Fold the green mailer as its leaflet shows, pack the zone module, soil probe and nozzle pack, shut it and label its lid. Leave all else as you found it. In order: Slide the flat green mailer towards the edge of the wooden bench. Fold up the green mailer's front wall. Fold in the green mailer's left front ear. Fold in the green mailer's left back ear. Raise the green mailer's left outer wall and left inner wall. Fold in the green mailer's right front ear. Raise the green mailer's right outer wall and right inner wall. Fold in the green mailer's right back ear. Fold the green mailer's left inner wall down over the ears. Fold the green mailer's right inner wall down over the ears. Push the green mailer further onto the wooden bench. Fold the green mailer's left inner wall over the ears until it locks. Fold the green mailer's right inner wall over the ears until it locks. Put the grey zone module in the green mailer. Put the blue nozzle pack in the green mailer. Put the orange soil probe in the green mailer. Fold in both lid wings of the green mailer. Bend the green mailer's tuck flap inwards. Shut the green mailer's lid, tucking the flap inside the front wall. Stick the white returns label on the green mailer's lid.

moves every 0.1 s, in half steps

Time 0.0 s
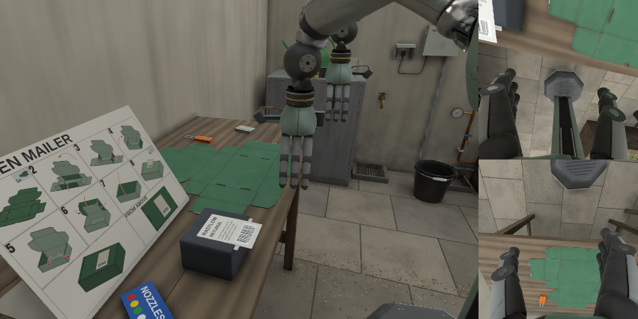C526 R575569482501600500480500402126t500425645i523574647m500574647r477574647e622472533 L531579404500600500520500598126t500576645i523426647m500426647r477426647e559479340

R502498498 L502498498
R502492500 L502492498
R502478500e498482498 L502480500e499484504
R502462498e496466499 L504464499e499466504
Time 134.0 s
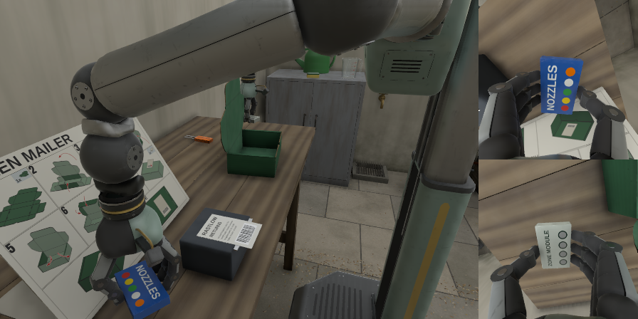C526 R511595554499600500450500413046t500463645i523527646m500526647r477525646e573495583 L457600339500600500419500441053t500537645i523466646m500466646r477466646e525498329

R568464455500478498500e525466513
R549466434500478498500e499466496
R532470420500480498500e476476483
R520476410500482498500e460486474 L503494505500498500500
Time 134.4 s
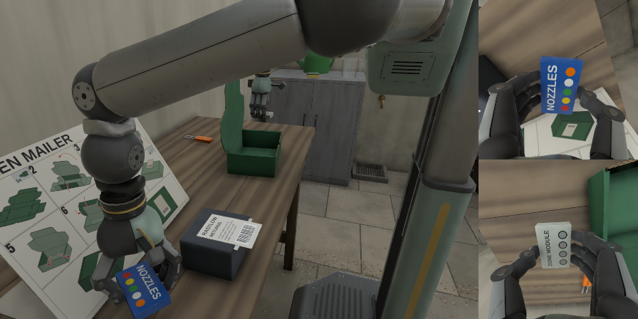C526 R522588541500600500465500406046t500463645i523527646m500526647r477525646e575488584 L457600339500600500419500441053t500537645i523466646m500466646r477466646e525499329

R506488405500486500500e442482459 L514476538500486500500
R496502405500488500500e432476447 L524456573500472500500
R486510407498490500500e427492438 L529446588500468500500
R480518406498494498500e427512434 L530446592500466500500
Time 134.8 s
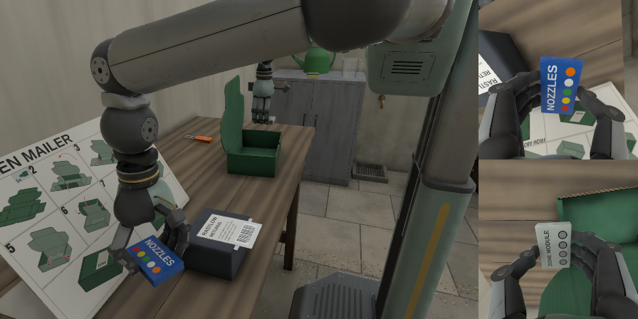C526 R521587522500600501473501404046t500463645i523527646m500526647r477525646e561485573 L460594349500600500428500430053t500537645i523466646m500466646r477466646e527497328

R480522414498494498500e435520436 L527448590500466500500
R481526422498494500500e444522438 L527448590500466500500
R488540445 L529446590500466500500e481472516
R494550471500498502500 L529448590502466500500e473460526
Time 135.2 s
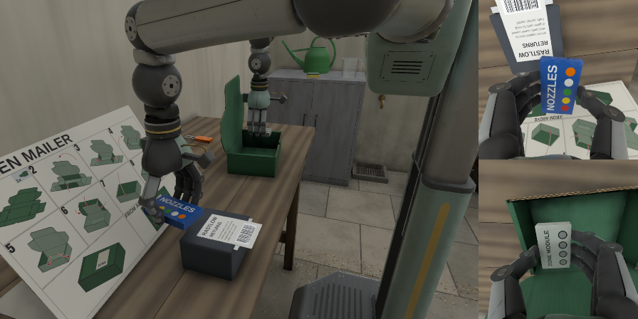C526 R516595503501600500477500403046t500463645i523527646m500526647r477525646e549490560 L467581371499600500451499413053t500537645i523466646m500466646r477466646e525493329

R500556490e486550484 L530448592502468498500e469460529
R502556500 L531454589500470498500e468458533
R502552502 L536468591500476500500e469464535
R502540502 L541484589502484500500e469466537
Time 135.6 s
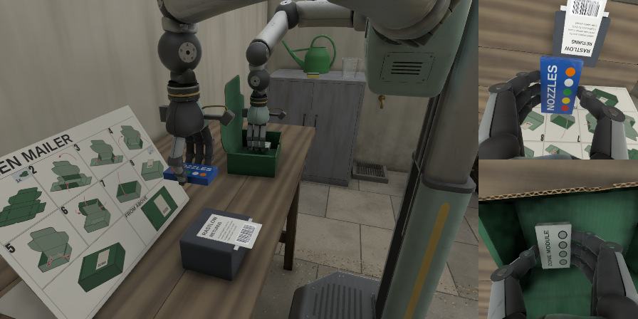C526 R516607501500600500478500402046t500463645i523527646m500526647r477525646e546499558 L474572391500600499471499404053t500537645i523466646m500466646r477466646e519484336

R502532502 L547500588502492500500e464470544
R502524500t500507499i500496499r500496499 L552508589500496500500e461478547
R504514499t500502500i500499500m500498500r500499500 L554512593e457486556
R502498502t500499500i500501500m500501500r500501500 L552514593502498500500e456490562
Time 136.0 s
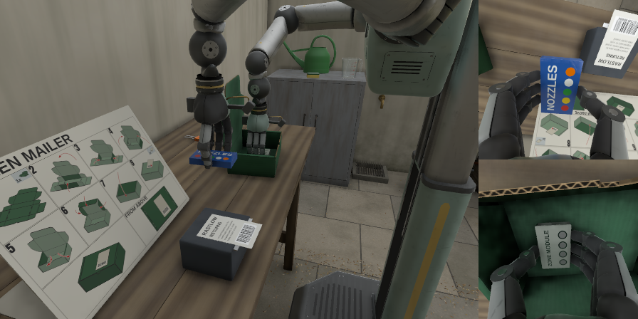C526 R516613501500600500478500402046t500462645i523527646m500526646r477525646e546503557 L485573411499600499475499403053t500537645i523466646m500466646r477466646e511479346

R503476503 L552514593e455492569
R500454502i500501500m500501500r500501500 L552512593502498500500e455494577
R502434502t500499500i500501500m500501500r500501500 L552512591e457498587
R504424501t500497500i500503500m500503500r500503500 L552514589500498500500e460498590
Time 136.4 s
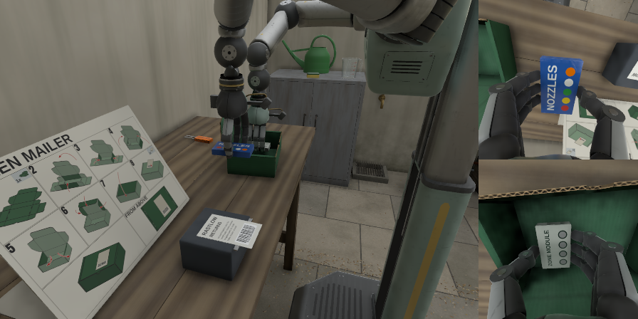C526 R516604501500600500478500402049t500461645i523528646m500528647r477527647e547497558 L496577431500600500477500403053t500537645i523466646m500466646r477466646e501477363

R503424505500496500500t500496500i500504500m500504500r500504500 L550514592e463502596
R505432513500490500500t500501500i500502500m500501500r500502500 L546514592e468508599
R505450525500482500500t500503500i500502500m500503500r500504500 L538520594502498500500e475512603
R506472538500472498500t500504500i500502500m500503500 L529524596e481518602
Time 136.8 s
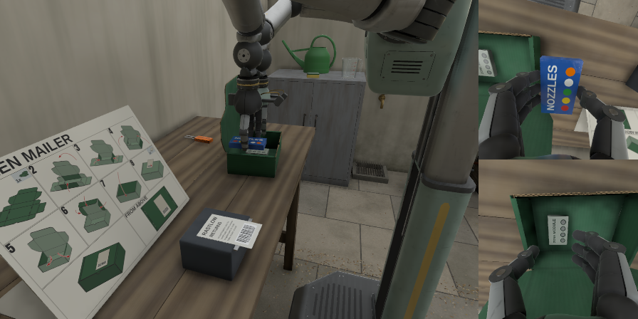C526 R516590504500600500486500401053t500460645i523531646m500530647r477530647e550488562 L506581451500600500478500402053t500537645i523466646m500466646r477466646e494478386

R505484544500466500500t500504500 L521526598e490518606
R506490546500464500500t500504500 L517530599
R508492547500464500500 L516532593
R508492547500464500500 L515534581
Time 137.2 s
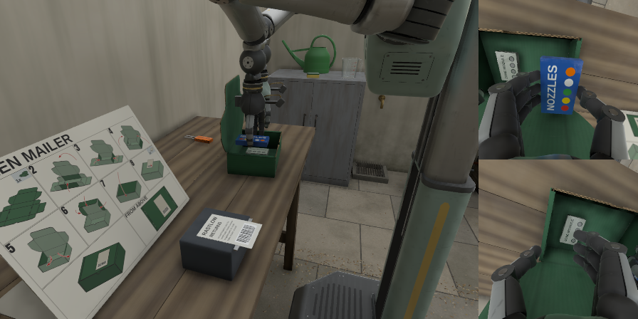C526 R517587515500600499512499401052t500464645i523533646m500533647r477533647e557485569 L510588473500600500478500402053t500537645i523466646m500466646r477466646e493483409

R508492547502462500500 L512544559
R508492545502462500500t500501500 L507552535
R505490544500464502500 L503560514
R505492544500464502500 L500562502e502536518
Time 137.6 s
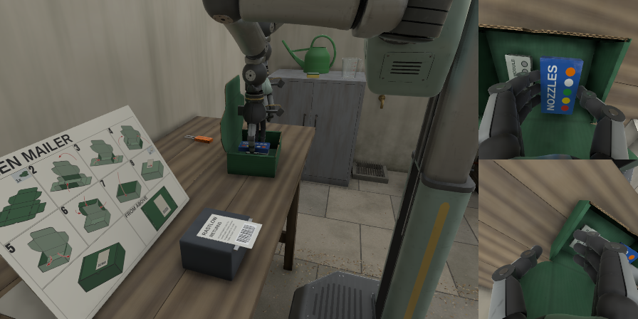C526 R518586525500600500540500408051t500465645i523533646m500533647r477533647e564483575 L511600482500600500478500402053t500537645i523466646m500466646r477466646e494493420

R502494540502462500500 L502552498e503530514
R500494537502462500500 L502544498
R496498531500464500500e509492504 L501534496
R493502524500466500500e504490501 L502524498
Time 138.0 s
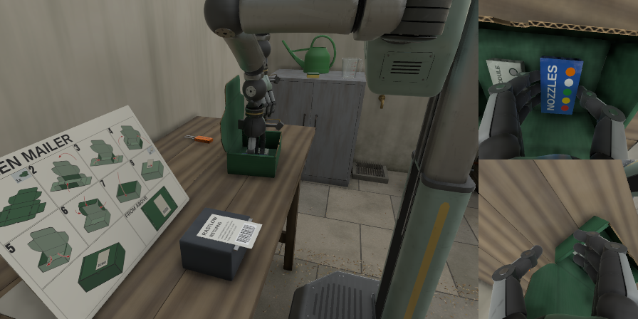C526 R519585533500600500561500421051t500465645i523533646m500533647r477533647e568481578 L511609482500600500478500402053t500537645i523466646m500466646r477466646e495499422

R494502511500478500500e498498498 L502512498
hold
R502498498
hold
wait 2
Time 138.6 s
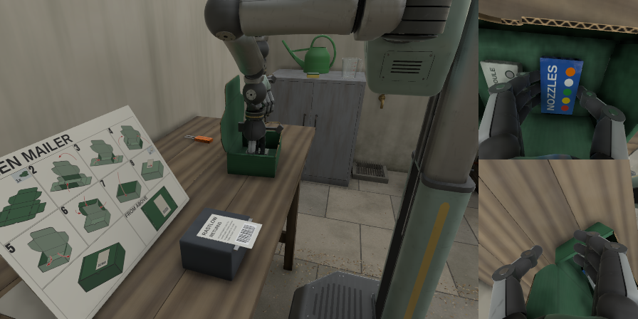C526 R517586536500600499571499430051t500465645i523533646m500533647r477533647e568480578 L511612482500600500478500402053t500537645i523466646m500466646r477466646e495500422

R501498496 L499500496
R499496494
L501500496
hold
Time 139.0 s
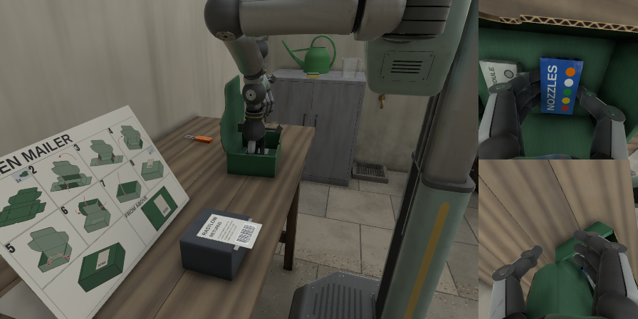C526 R517585535500600500571499430051t500465645i523533646m500533647r477533647e568480577 L511612482500600500478500402053t500537645i523466646m500466646r477466646e495500422

hold
hold
R497502507500484502500 Lt500495500i500503500m500503500r500503500
R491504516500468502500 L502496498t500499500i500501500m500501500r500501500
R488504521502462500500 L502480498t500501500i500499500m500499500r500499500
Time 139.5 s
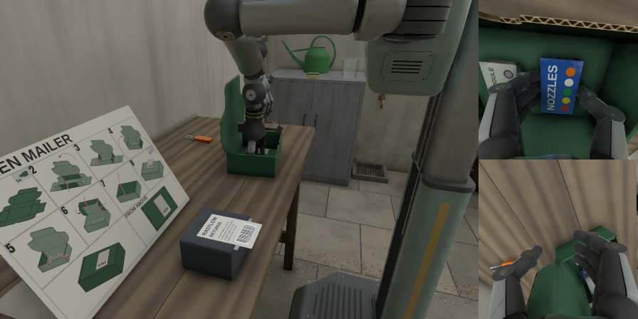C526 R516586537500600500577500436051t500465645i523533646m500533647r477533647e568480578 L511612482500600500478500402054t500537645i523466647m500466646r477466646e495500422

R488504521502462500500 L500458500
R488504519500464500500 L502442498t500501500i500499500m500499500r500499500
R490504519500464500500 L502432498i500498500m500498500r500498500
R490504519500462502500 L502426491t500504500i500496500m500496500r500496500
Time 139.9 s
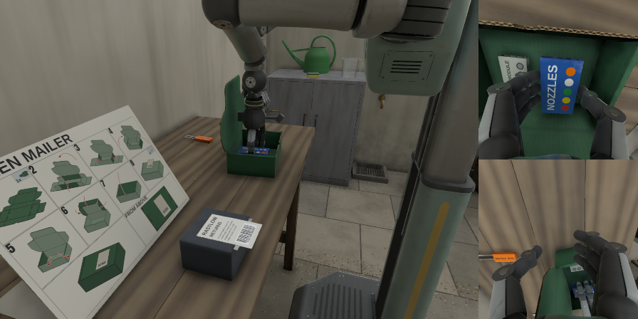C526 R513587542501600500593499464051t500465645i523533646m500533647r477533647e568480577 L511601482500600500478500402057t500539645i523464647m500464647r477464646e494493419

R488504521500462502500e494494493 L501424485t500500499i500502500m500502500r500502500
R488504521500464500500 L499432467t500499500i500505500m500505500r500505500e498454464
R488502519500464500500e496508499 L497444446t500499500i500505500m500505500r500505500e497458446
R488502519500462502500e499520504 L494452426i500505500m500505500r500505500e499464429
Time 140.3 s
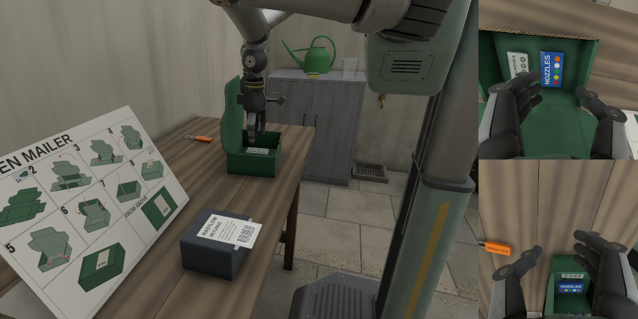C526 R510588548500600499600500492051t500465645i523533646m500533647r477533647e568479577 L510586475500600501478500402055t500539645i523467647m500467647r477467646e494482410

R490506519502462502500e496512499 L496458413t500501500i500505500m500505500r500505500
R487508515502464502500e488506492 L495460411i500505500m500505500r500505500
R484510512500464500500 L495460409i500505500m500505500r500505500
R484514512500462500500 L495462409i500505500m500505500r500505500
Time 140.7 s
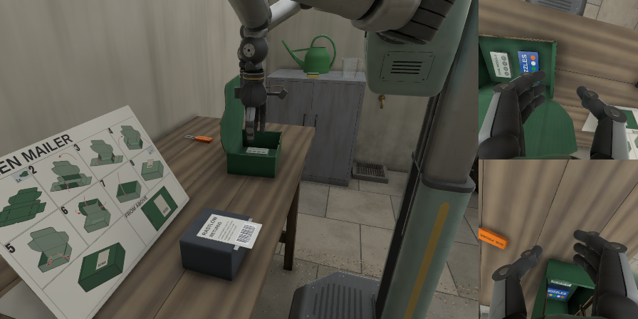C526 R507591552500600500598500520051t500465645i523533646m500533647r477533647e567481577 L509577456500600501478501402050t500540645i523472647m500472647r477472647e495476390

R481516508500462502500e484524493 L495460411i500505500m500505500r500505500e525474405
R481518508500464500500e482526492 L495460411i500505500m500505500r500505500e536458411
R484520510500464500500 L497460411i500505500m500505500r500505500e542466409
R481520508500462502500 L497460411i500505500m500505500r500505500e545484405
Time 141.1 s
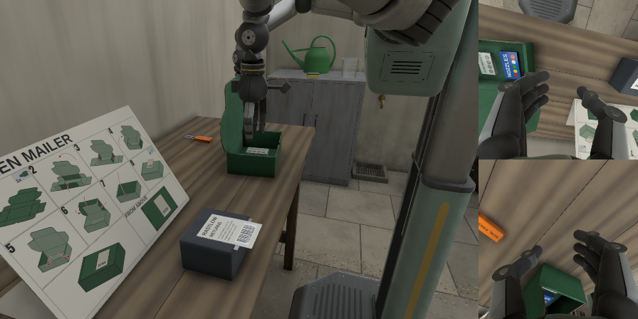C526 R502595554501600500588500547051t500465645i523533646m500533647r477533647e563485575 L507568437500600501478501402045t500540645i523478647m500478647r477478646e502469368

R481520508500462502500e484528491 L497464417i500505500m500505500r500505500
R481518506500464502500 L497478449i500505500m500505500r500505500
R482520510500464500500 L501492484i500505500m500505500r500505500
R480520512500462500500e483522487 Li500505500m500505500r500505500
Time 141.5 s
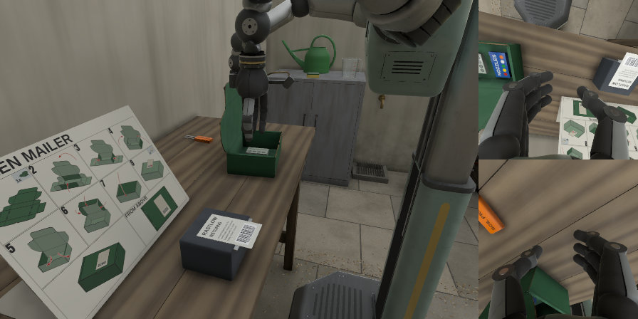C526 R498599555500600500574500567051t500465645i523533646m500533647r477533647e560488572 L506563425500600501478501402040t500540645i523483647m500483647r477483647e509469355

R482520512500462502500e485526489 Li500505500m500505500r500505500
R484518510500464502500e482518483 L502498502i500505500m500505500r500505500
R485516505500466502500e482518483 Li500505500m500505500r500505500
R492508502502478500500e485516487 Li500505500m500505500r500505500
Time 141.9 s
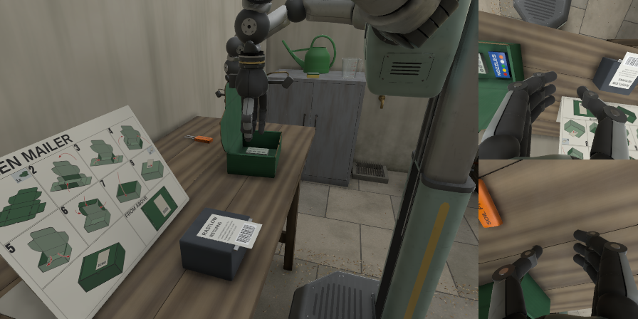C526 R493604558500600499549500587051t500465645i523533646m500533647r477533647e557493570 L506564425500600500478500402033t500540645i523489647m500489647r477489647e509469355

Li500505500m500505500r500505500
Li500505500m500505500r500505500
Lt500496500i500502499m500501499r500501499
Lt500499500i500502500m500501500r500501500
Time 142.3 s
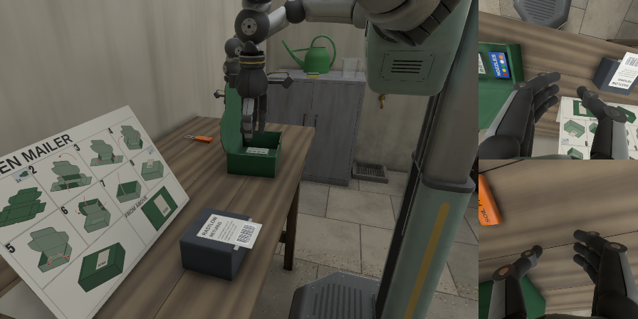C526 R493604558501600500546499589051t500465645i523533646m500533647r477533647e556494570 L506564425500600500478500402028t500540645i523495647m500494647r477494646e508469355

R502498500 Lt500495500m500502500r500502500
Lt500495500
R502500502 Li500501500
Lt500495500
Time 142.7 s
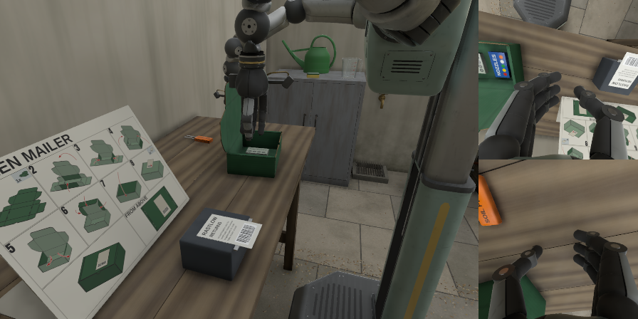C526 R493605558501600500547499589051t500465645i523533646m500533647r477533647e556494570 L506564425500600500478500402021t500535645i523496647m500496647r477496647e508469355

Lt500495500
Lt500495500
Lt500495500
Lt500495500
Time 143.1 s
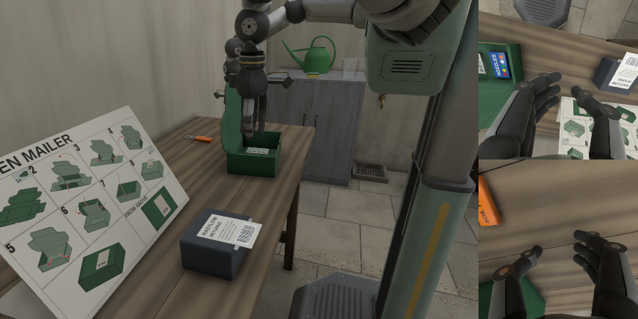C526 R493605558501600500547499589051t500465645i523533646m500533647r477533647e556494570 L506564425500600500478500402015t500529645i523496647m500496647r477496646e508469355

Lt500495500
Lt500495500
Lt500495500
Lt500495500
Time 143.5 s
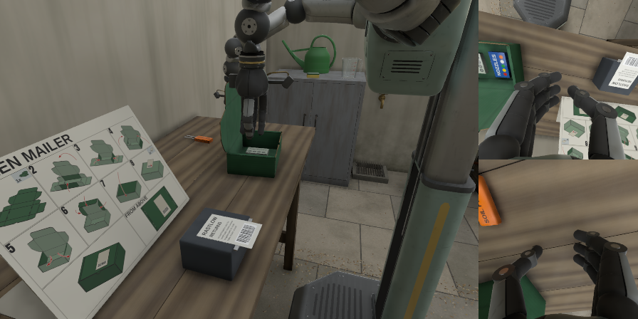C526 R493605558501600500547499589051t500465645i523533646m500533647r477533647e556494570 L506564425500600500478500402010t500524645i523496647m500496647r477496646e508469355

Lt500495500
Lt500495500
Lt500495500
Lt500495500
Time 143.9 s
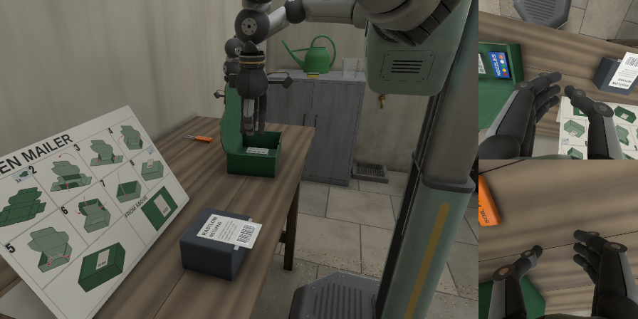C526 R493605558501600500547499589051t500465645i523533646m500533647r477533647e556494570 L506564425500600500478500402005t500519645i523496647m500496647r477496646e508469355

Lt500495500
R498494488 Lt500495500
R489484459 Lt500495500
R480478437 Lt500495500
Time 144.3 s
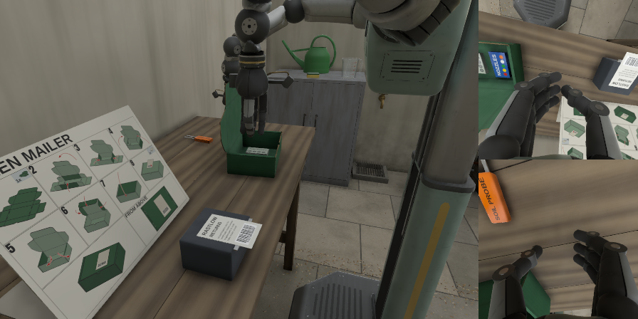C526 R491603552500600500546500589051t500465645i523533646m500533647r477533647e555493568 L506564425500600500478500402000t500513645i523496647m500496647r477496646e508469355

R479476429 Lt500495500
R476474427 L502498500t500495500
R477474429 Lt500494500
R481480441 Lt500497498i500501499m500502499r500501499
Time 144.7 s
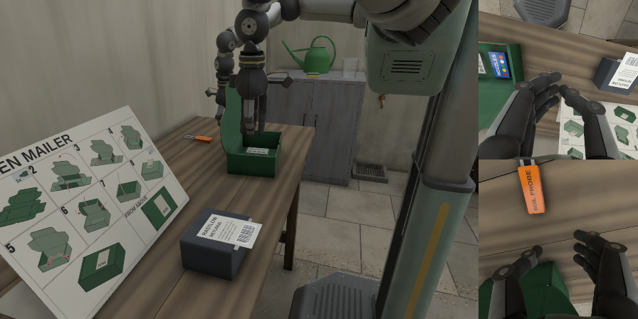C526 R485598537500600500547500589051t500465645i523533646m500533647r477533647e548491560 L506563425500600500478500402000t500509646i523496647m500495647r477496646e508469355

R493490469 Lt500496498i500502499
hold
hold
hold
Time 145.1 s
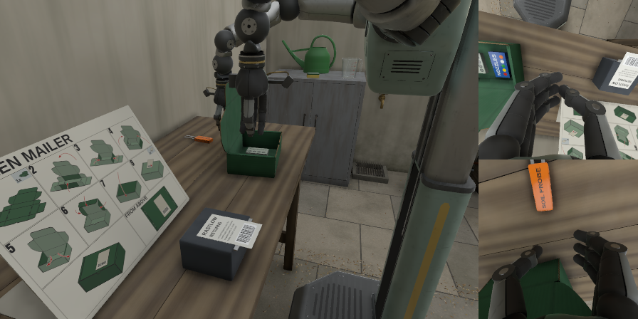C526 R485597535500600500547499588051t500465645i523533646m500533647r477533647e547491558 L506563425500600500478500402000t500509645i523498646m500494647r477497646e508469355

hold
hold
hold
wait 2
B505498500
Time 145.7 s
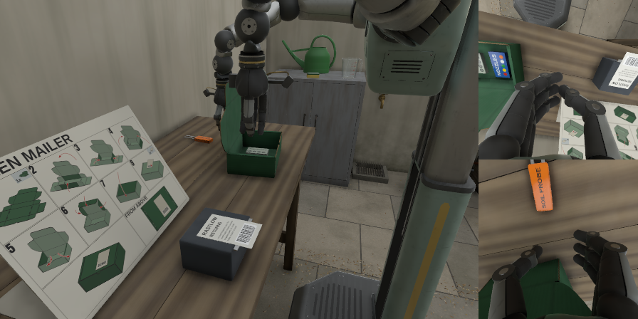C526 R485597535500600500547499588051t500465645i523533646m500533647r477533647e547491558 L506563425500600500478500402000t500509645i523498646m500494647r477497645e508469355

B516495500
B528492500
R495506507498500500500 B537490500
B540489500
